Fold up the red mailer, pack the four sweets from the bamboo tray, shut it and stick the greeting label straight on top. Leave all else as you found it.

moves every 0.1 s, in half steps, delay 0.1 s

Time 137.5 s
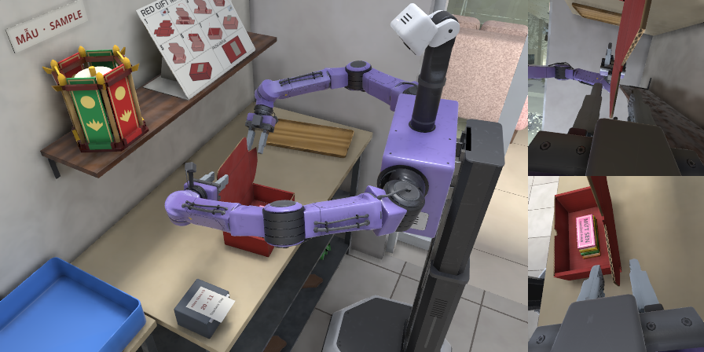C539 R483741578475570433407503537036e579695629 L459721522537525589407503538036e506680429

hold
hold
R500500500500500500464 L500500500500500500463
hold
hold
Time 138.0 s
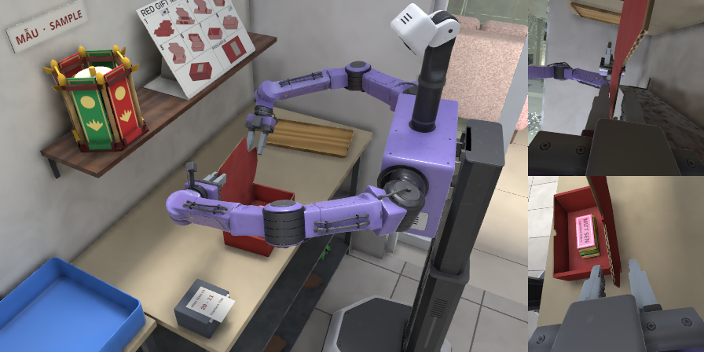C539 R483741578475570434407503537018e579695629 L459722522537526589407503537005e506680429

hold
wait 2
L503500499502500505500
L505500498506500519500
L511500496514500536500
L514502494521500553500
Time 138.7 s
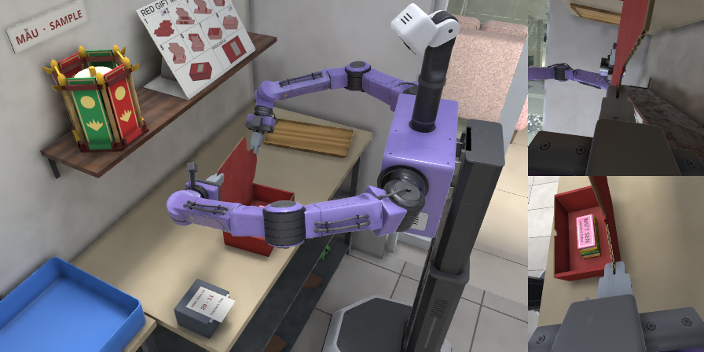C539 R483741578476570433407503537002e579695629 L460722522536525590407499537002e506680428

L517504493526500564500
L520508492527500571500
L517510493528500574500
L517512493530500575500
L514514494530500575500e521540457
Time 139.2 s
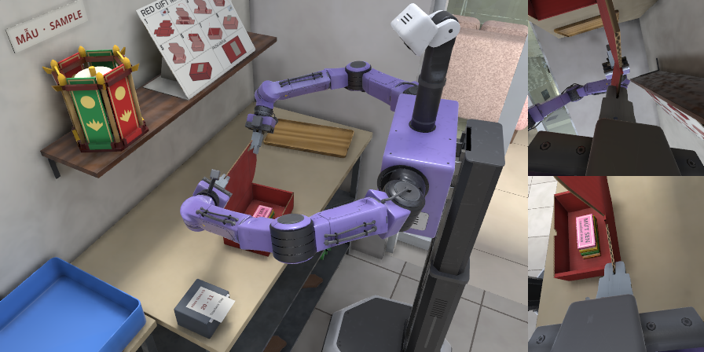C539 R483741578475571434407502537002e579695629 L464723520524522594419451532002e510682417

L514516494530500575500e518546462
L512518495531500573500
L509520495531500573500
L508520497529500572500
L505522498528500574500
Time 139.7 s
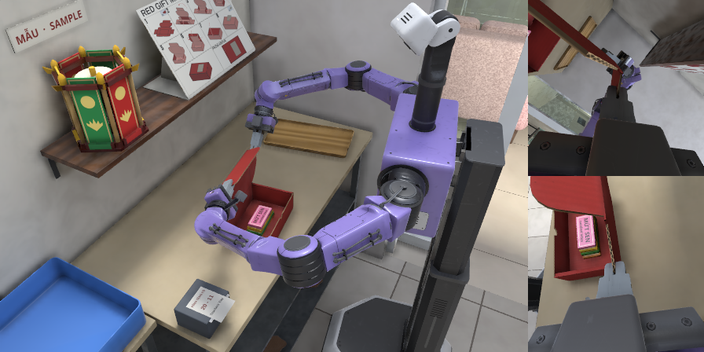C539 R483741578475571434407502537002e579695629 L467726519515511598459410516002e514691410

L503522499529500572500
L502522501529500572500
L499518502526498562500
L499514502520498550500
L499510502513498533500
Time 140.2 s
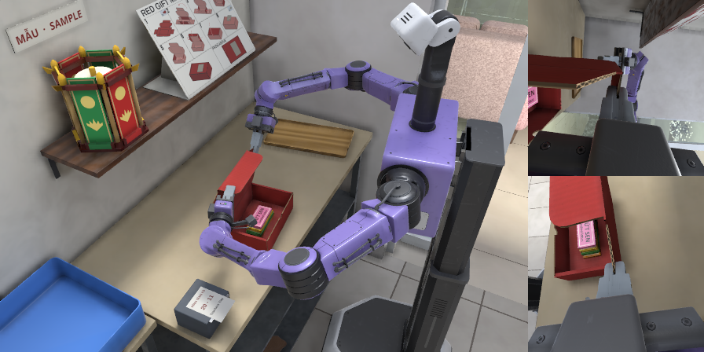C539 R483741578475571434407502537002e579695629 L467731519513496599512401495002e515700410

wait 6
L501500503
hold
hold
L501500503502500501534
hold
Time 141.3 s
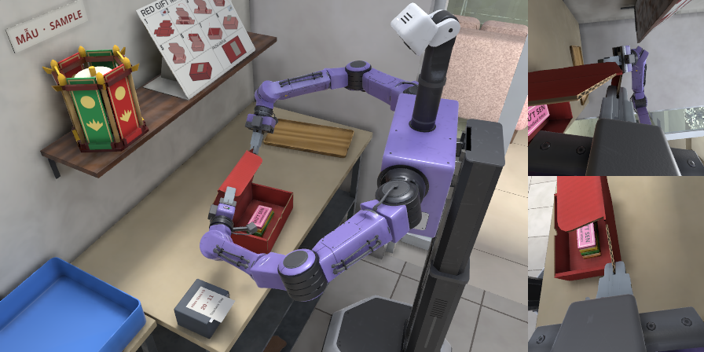C539 R483741578475571434407502538002e579695629 L467732519513493599525404490002e515702411

hold
hold
L500500487497500496500
L496500462494500490500
L489496441489506499500
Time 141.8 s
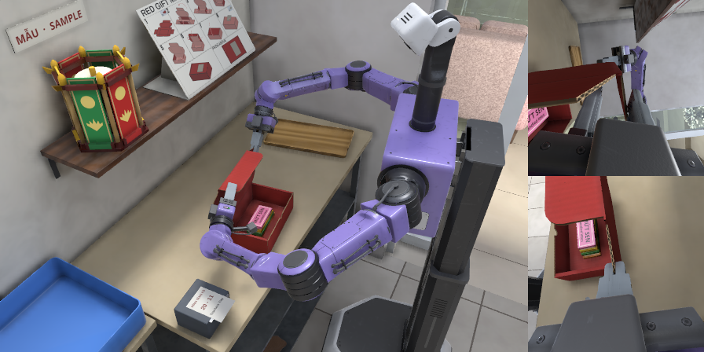C539 R483741578475571434407502537002e579695629 L467732519513492599525404489036e515702411

L482490431485516522500
L476484439483528548500
L474480454482536565500
L472480466482538573500
L469480472483540576500
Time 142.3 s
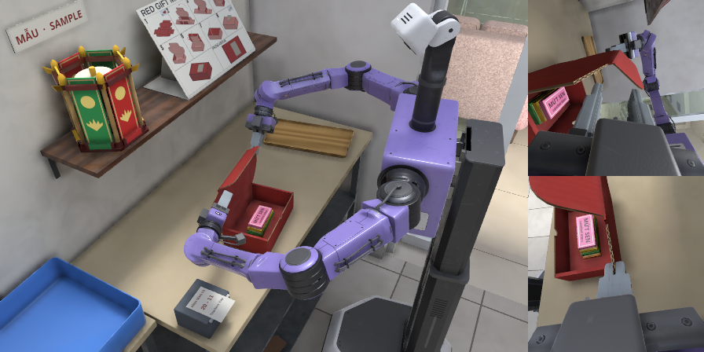C539 R483741578475571434407503538002e579695629 L464730506526507596543410495036e515697410

L470484474482540578500
L469492476482540578500e479476539
L471504481482538578500
L469514485482538578500
L470522490482538578500
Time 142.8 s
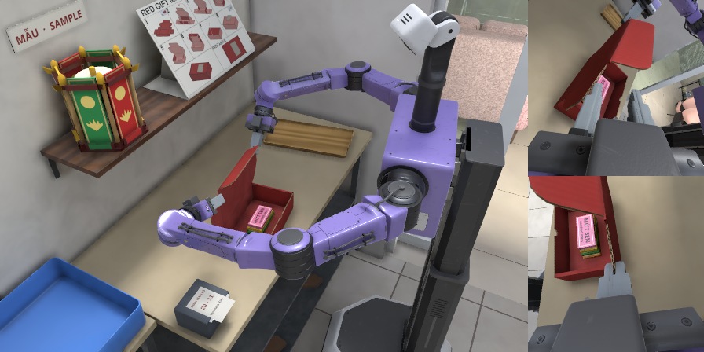C539 R483741578475571434407503538002e579695629 L457728500539539583584447485036e510692418

L471526490480538577500
L479534503484534565500
L492544521488524548500
L507552537493514528500
L514550540
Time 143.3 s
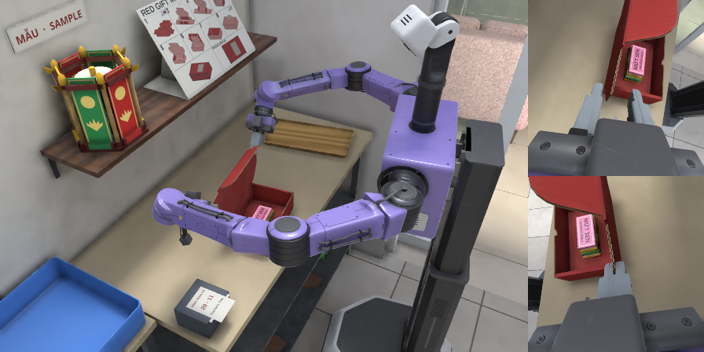C539 R483741578475571434407503538002e579695629 L452734500531568567593492465036e507688423

L513538533
hold
hold
L502500501
hold
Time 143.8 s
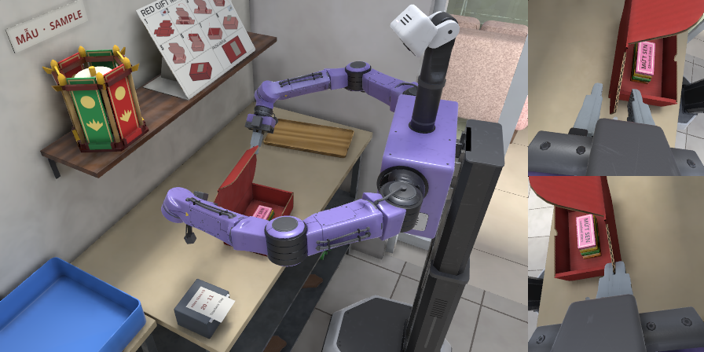C539 R483741578475571434407503537002e579695629 L454741506529570565593497463036e507689424

hold
L500500500500500500464
hold
hold
hold
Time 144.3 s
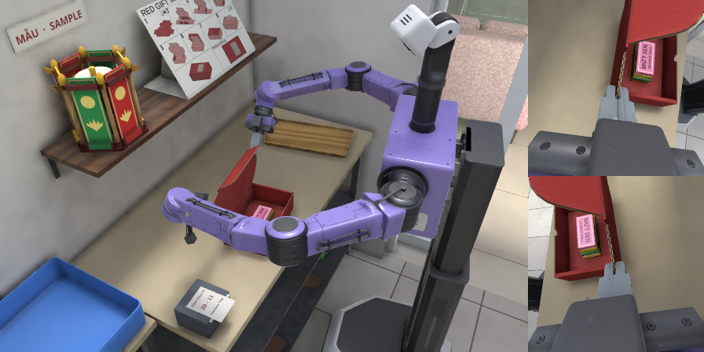C539 R483741578475571434407503538002e579695629 L454742506529570565593497463002e507689424

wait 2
R503500499500506500500 L504500500500492500500
R504502497500520500500 L508502497500480500500e517500461
R507504495501536498500 L515504496500464500500
R512506490501552498500 L520504496498448499500
R513506486504562497500e550474525 L523504498498438499500
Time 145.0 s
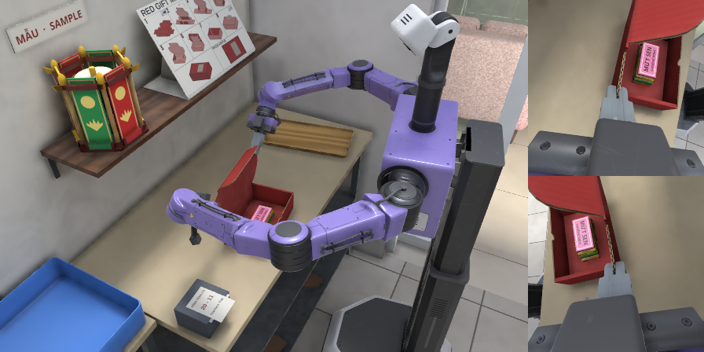C539 R483741578469571437412503547002e582694631 L455741506521571568596497473002e509689419

R515506483502568496500e545472522 L525506499498432499500
R516508481502568496500 L526506502496432500500e545478440
R514508480502568496500 L527506504496432498500
R511508478502566496500 L525506508496432498500
R509508478502566496500 L523506511496434498500
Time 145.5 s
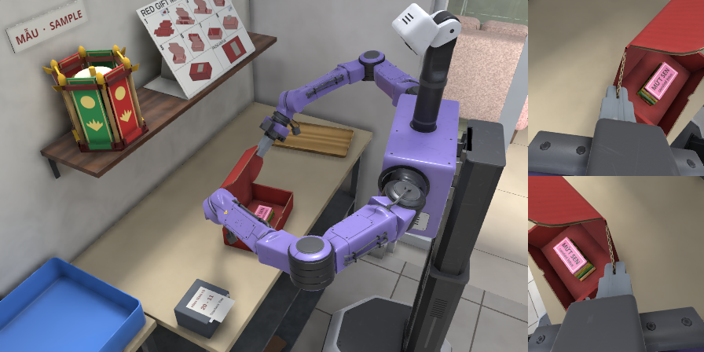C539 R487741574442571460444501583002e591687635 L460741505485571568597498523002e519684404

R504508478501566494500 L522508513496436498500e500472504
R502508479501566494500 L522508515497438496500e489482519
R498508477501566494500 L520508519497438496500e476488531
R495510478500566496500e419494456 L517508520497436496500e465486549
R494508477500566496500e411492445 L515506523497434496500e455482569
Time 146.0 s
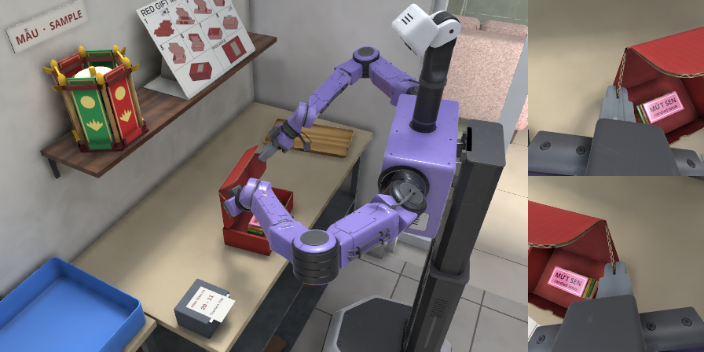C539 R489741569431572494492501600002e584683632 L465741508453572551573499568002e520679404

R491508478500566496500e409492435 L513508524497434496500e451478583
R489508481501562498500 L510506525496438498500e452480590
R489510486501552498500 L507506521498450499500e462480582
R491510491499536497500 L505506518498466499500
R493508496499520497500 L503506513499482497500
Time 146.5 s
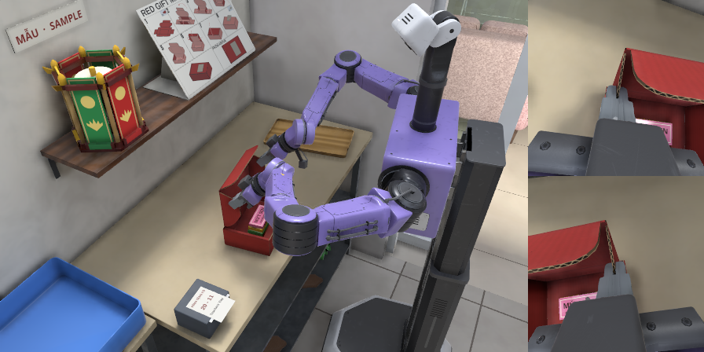C539 R488741563436572528539499592002e565680618 L468741512434572522532500595002e510674421

hold
hold
hold
R498508504498500499540 L500506504499502497540
hold
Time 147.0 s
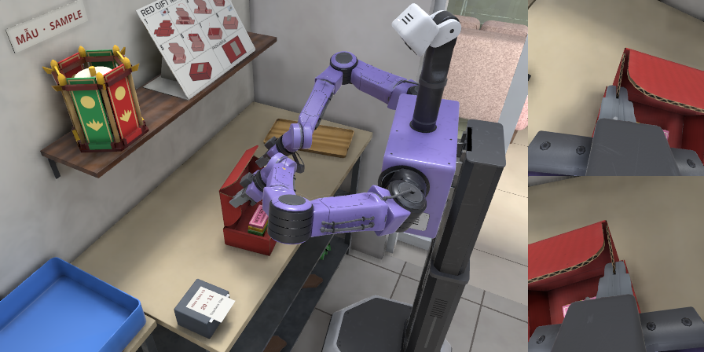C539 R488741562439572533547499588002e562680615 L468741513432572517524500597002e508673425

L498504504499500497500
hold
hold
R503496504500490500500 L500496496500510500500
R505492509498478499500 L499494488500524500500
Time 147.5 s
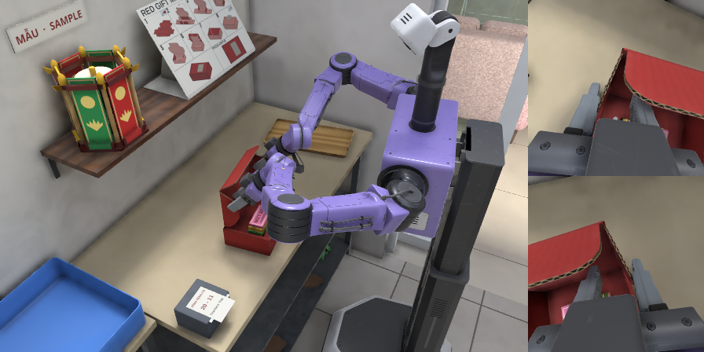C539 R488742563439572532547500588042e562680615 L468742513433573517524500597042e508673426

R512488517498458499500 L499488479501544498500
R518482522498442499500 L498484472503558499500
R523478527499430502500e611516583 L498478463503570499500
R524474532497426501500e618516573 L498476459503574499500
R524474536497426501500 L493472456503574499500
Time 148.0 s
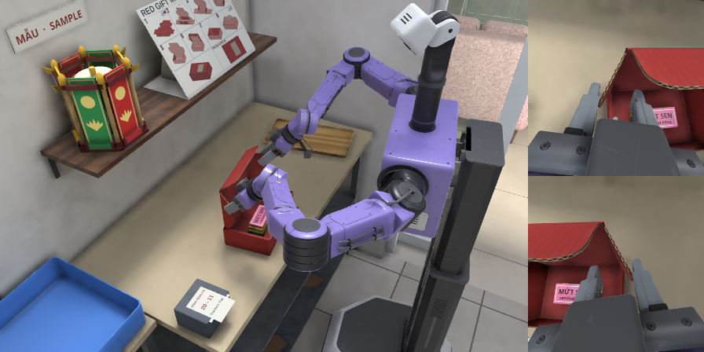C539 R491739567432573507511500599042e576681627 L468739508445573541559499581042e516676409

R522472542496430503500 L488470456504570500500
R516476541495432506500 L482476460508568502500
R506488538492434512500 L477488469513566504500e525532472
R495500533489438517500 L471500477521564508500e504540491
R483514530486442524500e533546510 L468514489526558511500
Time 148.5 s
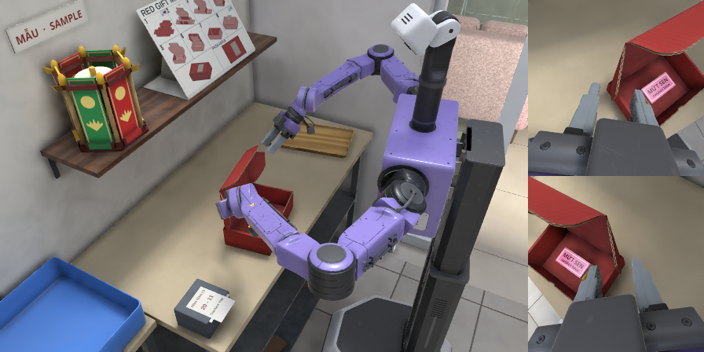C539 R495734575436570469459503591042e599684637 L465734499473570566592497540042e528681396

R473524527484446528500e513560504 L465524498530554510500e489532504
R470532525482446531500e504546502 L465532503534554512500e464538533
R469534527481446533500e480578490 L462532504536556513500
R473530523483452534500 L467530504534550512500
R480526517485462526500 L474522503530538510500
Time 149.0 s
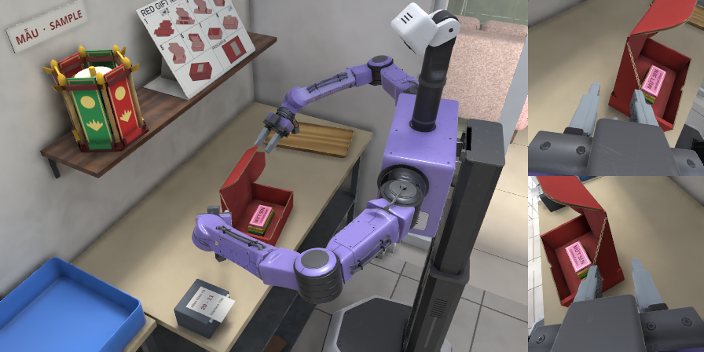C539 R489740581443551435425500566042e601694638 L457740498501551586600500498042e522690400

R488512510490476520500 L486512502522524506500
R496504503496488509500
L500500500
hold
hold
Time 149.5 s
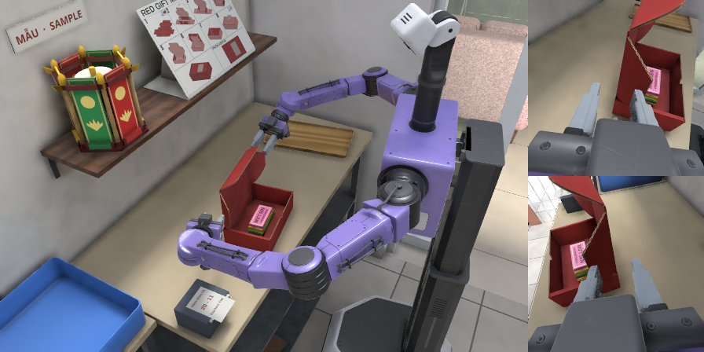C539 R487742583448542425416495555042e597704636 L455742499512540591599505484042e517696407

R486502487498500495500 L500500522497500496500
R471500472495500491500 L504500546495500491500
R465500454496500489500 L511500568494500490500
R466500446497500492500 L517500575495500491500
R474500438 L523500571
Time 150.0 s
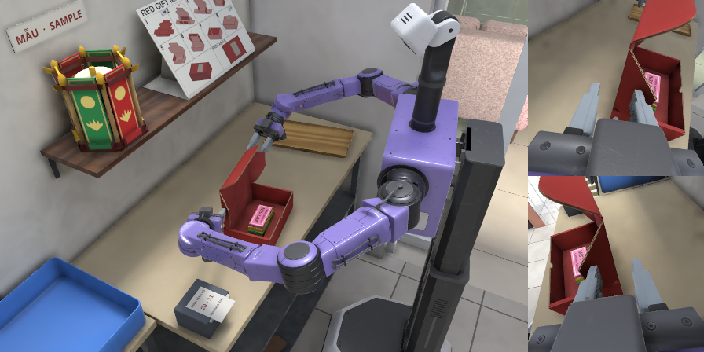C539 R483742578451543424416500555042e592704634 L455743507514542590599500484042e514696411

R483498440 L528498565
R491498446 L530500553
R498500454 L533500541
R515502465502500510500 L538502518505498509500
R534504472506500519500 L546504498506500519500
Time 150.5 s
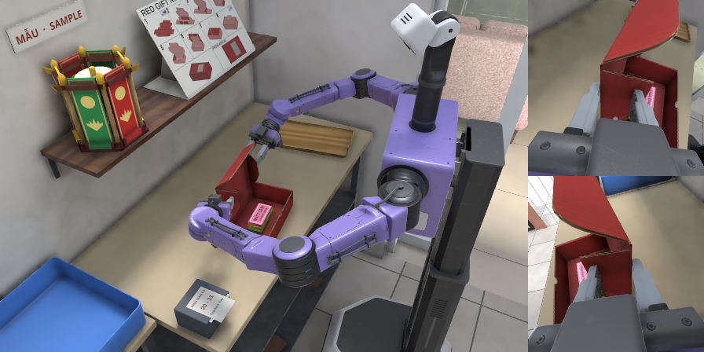C539 R480742566451543424416501554042e586704632 L461742519515542589599499484042e512695415

R544508479512500530500 L546506487512500530500
R544508484515500537500 L544508484513500537500
R540512486516498541500 L538512485516502541500
R535516488517496542500 L536518486516504541500
R534522490517496542500 L534522485516506541500
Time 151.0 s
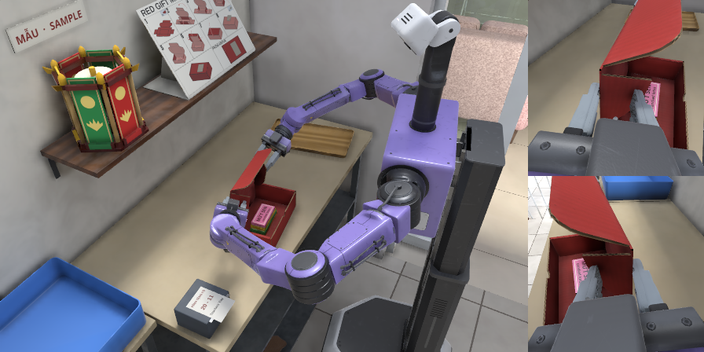C539 R488744562442537427419475553042e595706635 L471744516505536593596525485042e518697405

R532524489518496540500 L532524485513506542500
R532528489518494540500 L531526486513506542500
R530528488519494538500 L529528487513506542500
R528532489519494538500 L526532488513506542500
R524532492519494538500 L523534489513504542500
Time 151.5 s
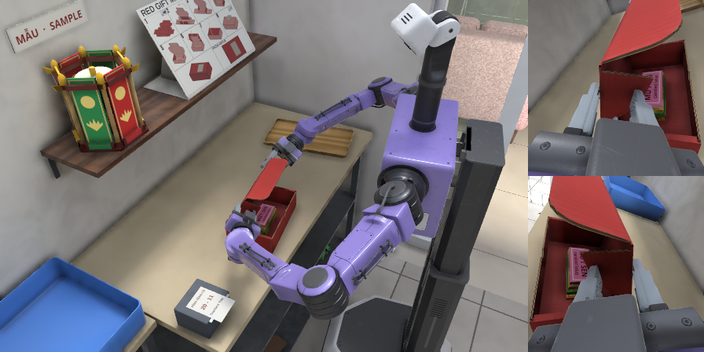C539 R496749560435528429429445544042e604714634 L477749513500527596582555485042e525702399

R521536493521494539500 L520536490512504544500
R521536494521494539500 L518536491510504543500
R517534497518496536500 L515534492509504540500
R513530497515498532500 L512530493508504533500
R507520499510498520500 L508520497506502521500
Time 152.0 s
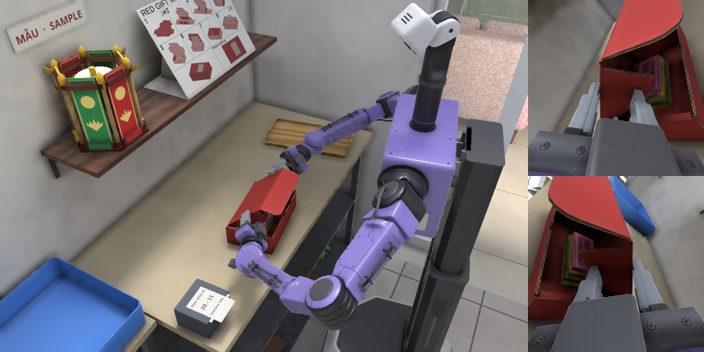C539 R500756558431519430447421531042e613726630 L482756511496518598560579488042e529708397

R502510501505500509500 L503510499
R494496504497500492500e493492505 L495494502497500492500
R488484505493500479500 L487484503491500478500
R485474508488500470500 L483474503486500469500
R486472511486500464500 L481470502486500464500
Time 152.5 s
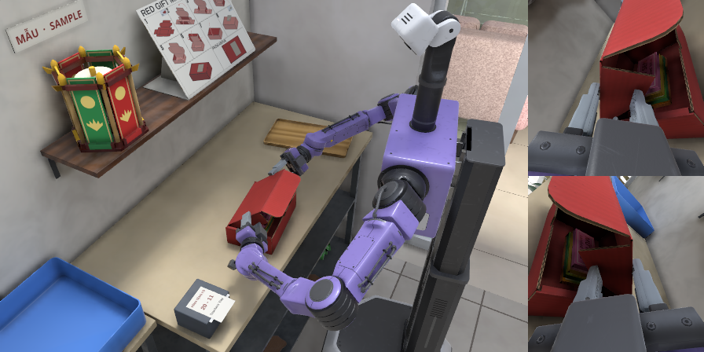C539 R500757559432520429446421530042e614728628 L482756511497520598560578486042e530709397

R487470514485500463500 L478468496485500462500
R489468522487500463500 L476468486485502463500
R501470543492496467500 L470470461484506470500
R515472565496494471500 L461478434483508476500
R532470585505492476500 L441496420477508480500e491486505
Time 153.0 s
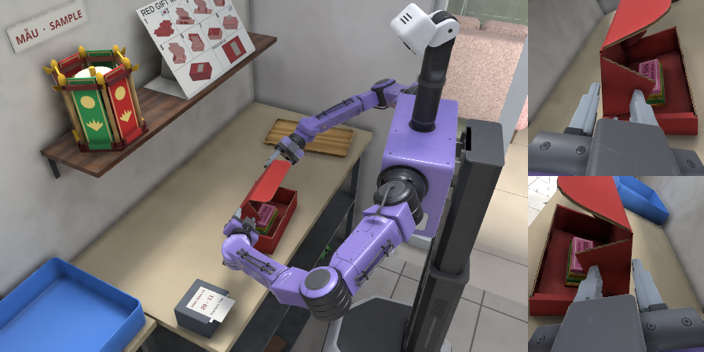C539 R498750564440531426427441535042e608716634 L476750507505531595578558477042e526702398

R541462585517494475500 L420518427470506479500
R533444550529500468500 L401542465459500471500
R521428508540508459500 L391556504450494462500
R509420482544514455500e463444507 L389562530447492458500
R505420476543516457500 L395562537446490460500
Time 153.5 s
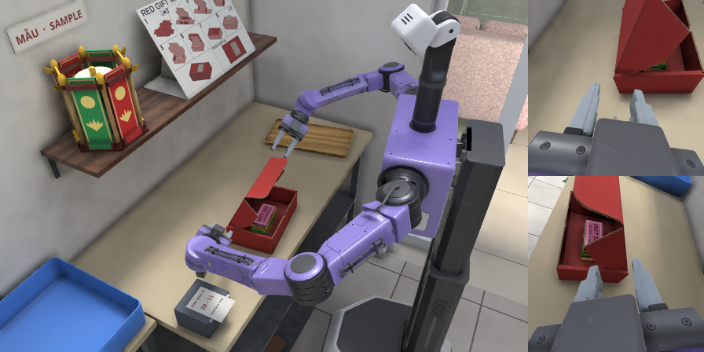C539 R505739575450556434414456527042e612701639 L457756498516553583588531464042e518700407

R501424467544518455500 L422556560454490466500
R494428453547518454500 L458550591463492475500
R479446430546518456500 L500546618477496484500
R462470405544516459500 L531540633487498494500
R447492385539514461500e326434397 L548536637
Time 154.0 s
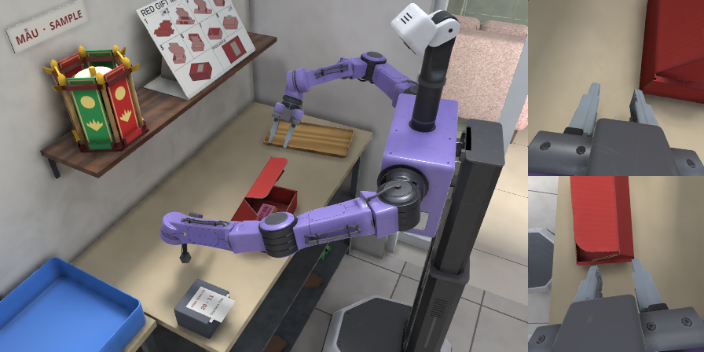C539 R503724565468588464407478528042e591689635 L446768515526570567593500463042e504702441

R442502378537512465500 L556532636
R442506378534512468500 L551526619e504516551
R445506381533512469500 L543520594
R453504397528510474500 L528512561
R463502417521508479500e433480360 L514506531
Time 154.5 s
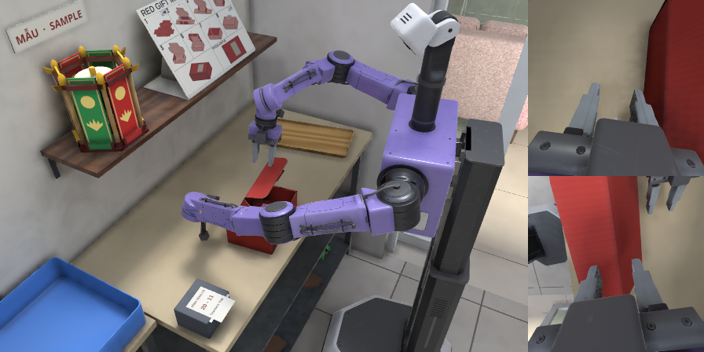C539 R491725540492599492406495533042e557675607 L456774540526571566593500464042e504705455

R475500446513504486500
R489502472505502494500
hold
hold
hold
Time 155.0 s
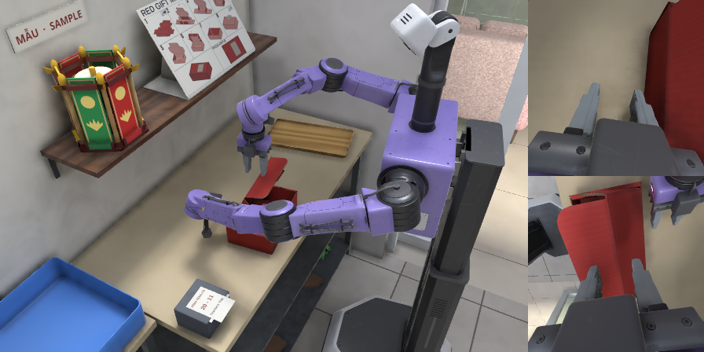C539 R487725531500600500407500536042e548672588 L457774543526571566593500464042e504706457

hold
hold
hold
L499500497
hold
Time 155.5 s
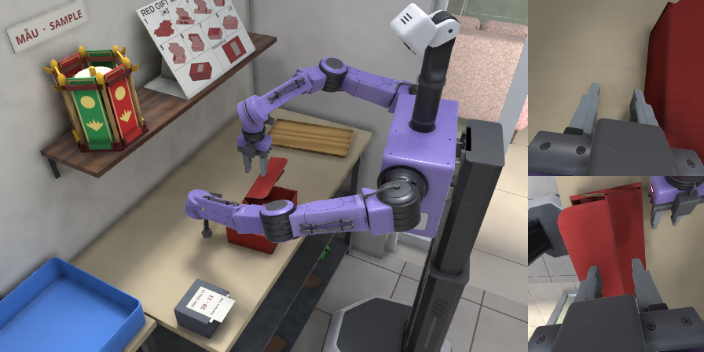C539 R487725531500600500407500536042e548672588 L457774543526571566593500464042e504706457

hold
hold
hold
hold
R507512504500502500518 L512498508
R513524504 L522498515
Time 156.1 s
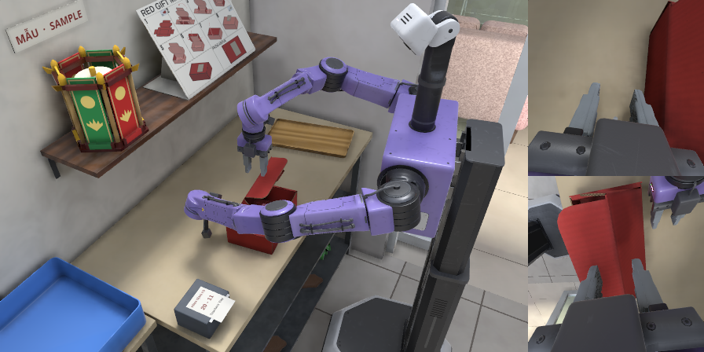C539 R487725531500600500407500536043e548672588 L457774542526571566593500464042e504706456

R520534505500504500500 L531500519500502500500
R521536503 L531500519
R523534498 L531500519500504500500
R525534494 L529498519
R527532491e501514512 L521500512
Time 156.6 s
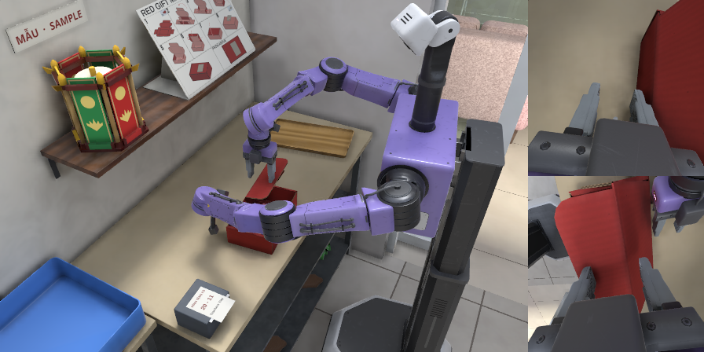C539 R491732531500600500407500538060e549674591 L463774546527571566593500462042e503704455

R528534489e498518508
R526534488e500518509
R525534490e499514506 L502500501
R524534492e499514506
R524536492e499516506
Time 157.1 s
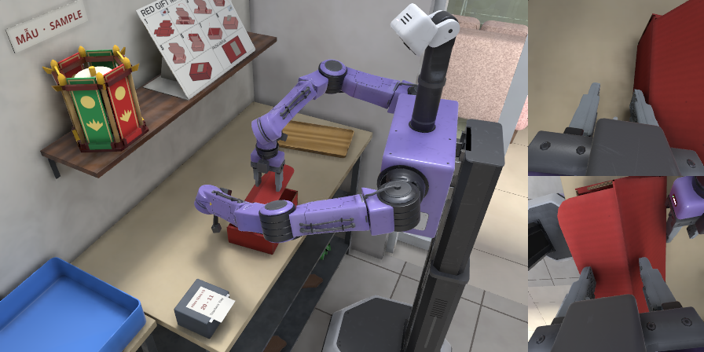C539 R496740529500600500407500538060e549677594 L465774548527571565592500462042e503704455

R521538493
R517540493501500503500
R508540497505500509500
R500540500508500515500
R494536504510500520500
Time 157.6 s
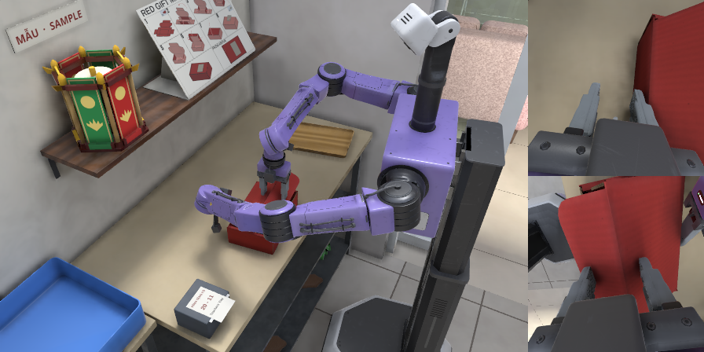C539 R500748528497600501408497538060e549680595 L465774548527571566592500462042e503704455

R488532505510500525500e499510502
R488528505509500527500
R488526505509500527500
R494528504512500526500
R497532501511500523500
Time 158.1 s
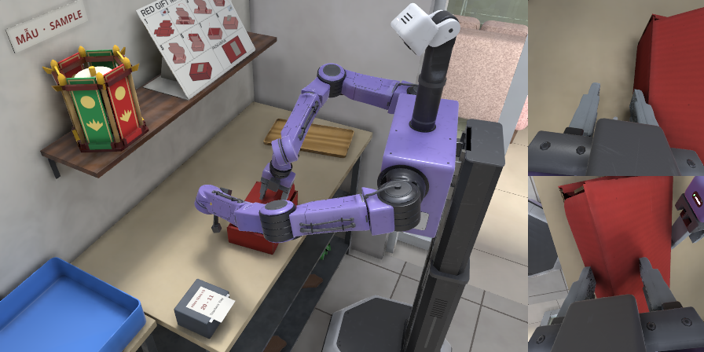C539 R498754528479597508410477537060e549681595 L465774548527571566592500462042e503704455

R503538499510500520500
R507540499507500517500
R511540496505500509500e495520493
R511538496502500501500
R508528497
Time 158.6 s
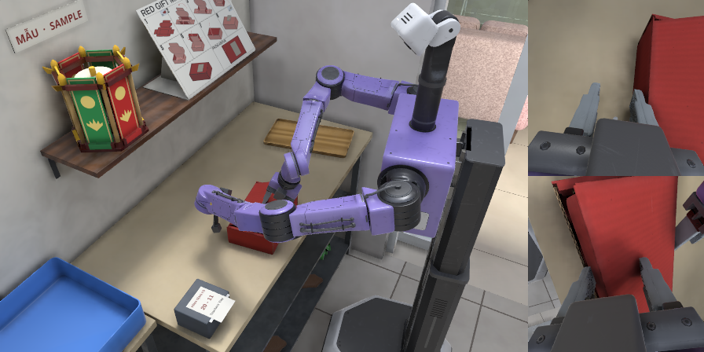C539 R500762528467593514414464535061e548682593 L465774548527571566592500462041e503704455

hold
hold
hold
hold
R502506501495500488506
R503508499491500478500
